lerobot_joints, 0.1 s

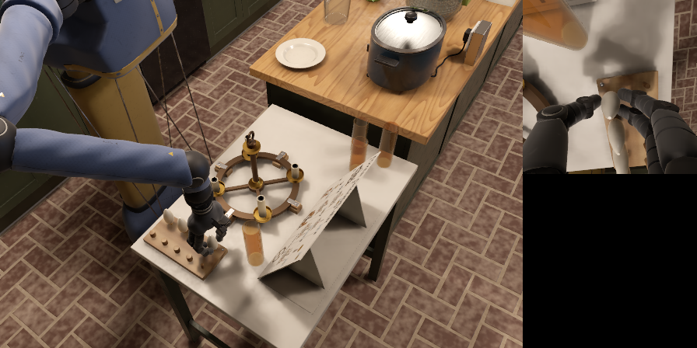R joints 93 60 -124 108 -59 -8 -115, 632 -447 59, 0 1 -100, -35 -94 -1, 24, tips 0 -25 177, 15 22 178, -15 22 178. Torso joints 842. Base. Camera 1180 -1000 1255, -34 54 -77, 88 46 -7
{"j1.pos": 92.9, "j2.pos": 60.4, "j3.pos": -124.3, "j4.pos": 108.2, "j5.pos": -58.9, "j6.pos": -8.3, "j7.pos": -114.6, "grip.pos": 16, "thumb_x.pos": 0.0, "thumb_y.pos": -24.9, "thumb_z.pos": 176.6, "index_x.pos": 15.2, "index_y.pos": 21.8, "index_z.pos": 178.1, "middle_x.pos": -15.2, "middle_y.pos": 22.0, "middle_z.pos": 178.3, "t1.pos": 841.9, "forward.pos": 0.0, "left.pos": 0.0, "turn_left.pos": 0.0}

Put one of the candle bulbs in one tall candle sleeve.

{"j1.pos": 92.9, "j2.pos": 60.4, "j3.pos": -124.3, "j4.pos": 108.2, "j5.pos": -58.9, "j6.pos": -8.3, "j7.pos": -114.6, "grip.pos": 5, "thumb_x.pos": 0.0, "thumb_y.pos": -16.1, "thumb_z.pos": 173.5, "index_x.pos": 15.2, "index_y.pos": 16.8, "index_z.pos": 176.1, "middle_x.pos": -15.2, "middle_y.pos": 16.9, "middle_z.pos": 176.3, "t1.pos": 841.9, "forward.pos": 0.0, "left.pos": 0.0, "turn_left.pos": 0.0}
